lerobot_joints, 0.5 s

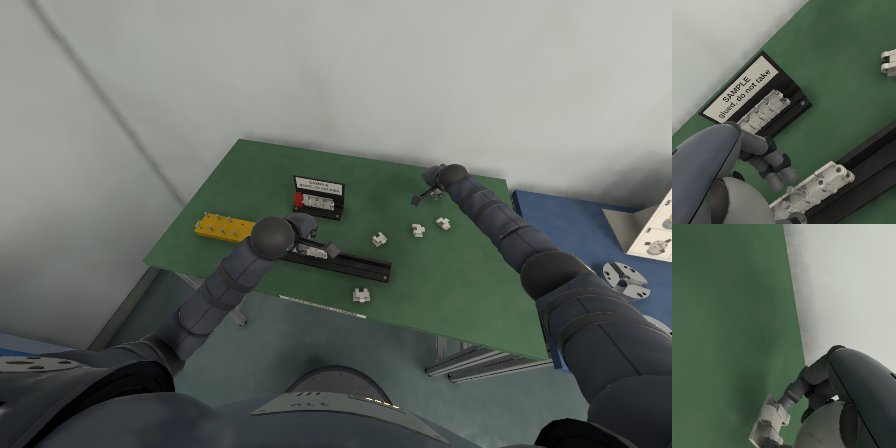R joints 54 21 -56 50 23 -43 0, 750 -262 38, 23 -45 -86, 89 45 0, 15, tips 15 25 124, 15 67 125, 6 44 67, -10 40 60, -21 40 54. L joints 12 22 -33 127 4 -92 31, 448 124 103, 2 5 -100, -99 13 -2, 25, tips 15 -27 124, 23 -68 125, 6 -68 125, -10 -40 65, -21 -39 59. Torso joints 768. Base. Head 7 54. Camera 123 8 650, 59 7 -81, 12 -99 0
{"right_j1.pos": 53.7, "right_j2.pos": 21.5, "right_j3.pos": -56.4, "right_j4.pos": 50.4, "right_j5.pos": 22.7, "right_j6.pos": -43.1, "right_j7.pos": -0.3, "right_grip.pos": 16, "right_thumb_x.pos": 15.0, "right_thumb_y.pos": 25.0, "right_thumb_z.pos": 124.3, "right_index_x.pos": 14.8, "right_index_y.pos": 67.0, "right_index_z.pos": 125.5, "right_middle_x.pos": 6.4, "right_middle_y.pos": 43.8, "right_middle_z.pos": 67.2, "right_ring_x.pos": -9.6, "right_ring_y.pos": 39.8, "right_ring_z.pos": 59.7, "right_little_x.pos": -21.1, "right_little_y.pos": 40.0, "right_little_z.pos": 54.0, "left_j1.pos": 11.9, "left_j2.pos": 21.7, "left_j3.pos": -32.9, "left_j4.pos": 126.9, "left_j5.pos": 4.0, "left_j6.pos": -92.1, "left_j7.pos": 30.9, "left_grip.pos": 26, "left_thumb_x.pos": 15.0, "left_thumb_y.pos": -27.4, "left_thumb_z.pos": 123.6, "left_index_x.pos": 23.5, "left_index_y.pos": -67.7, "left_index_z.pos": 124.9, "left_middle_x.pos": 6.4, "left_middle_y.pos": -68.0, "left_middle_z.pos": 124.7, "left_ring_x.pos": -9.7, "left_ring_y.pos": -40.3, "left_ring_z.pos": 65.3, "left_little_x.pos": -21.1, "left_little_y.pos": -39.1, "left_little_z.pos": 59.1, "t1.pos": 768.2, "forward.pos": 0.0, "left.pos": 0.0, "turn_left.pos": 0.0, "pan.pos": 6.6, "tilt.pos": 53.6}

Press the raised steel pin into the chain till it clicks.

{"right_j1.pos": 54.0, "right_j2.pos": 22.5, "right_j3.pos": -56.1, "right_j4.pos": 52.6, "right_j5.pos": 23.6, "right_j6.pos": -44.9, "right_j7.pos": -0.6, "right_grip.pos": 0, "right_thumb_x.pos": 15.9, "right_thumb_y.pos": 37.0, "right_thumb_z.pos": 121.8, "right_index_x.pos": 16.3, "right_index_y.pos": 54.8, "right_index_z.pos": 122.4, "right_middle_x.pos": 6.5, "right_middle_y.pos": 44.3, "right_middle_z.pos": 63.2, "right_ring_x.pos": -10.1, "right_ring_y.pos": 41.2, "right_ring_z.pos": 57.0, "right_little_x.pos": -21.3, "right_little_y.pos": 41.3, "right_little_z.pos": 51.2, "left_j1.pos": 10.9, "left_j2.pos": 21.6, "left_j3.pos": -32.8, "left_j4.pos": 126.4, "left_j5.pos": 3.4, "left_j6.pos": -90.7, "left_j7.pos": 31.7, "left_grip.pos": 28, "left_thumb_x.pos": 15.2, "left_thumb_y.pos": -26.3, "left_thumb_z.pos": 124.2, "left_index_x.pos": 23.5, "left_index_y.pos": -67.4, "left_index_z.pos": 125.1, "left_middle_x.pos": 6.4, "left_middle_y.pos": -67.8, "left_middle_z.pos": 124.8, "left_ring_x.pos": -9.7, "left_ring_y.pos": -40.3, "left_ring_z.pos": 65.6, "left_little_x.pos": -21.3, "left_little_y.pos": -39.1, "left_little_z.pos": 59.7, "t1.pos": 768.2, "forward.pos": 0.0, "left.pos": 0.0, "turn_left.pos": 0.0, "pan.pos": 6.6, "tilt.pos": 53.6}
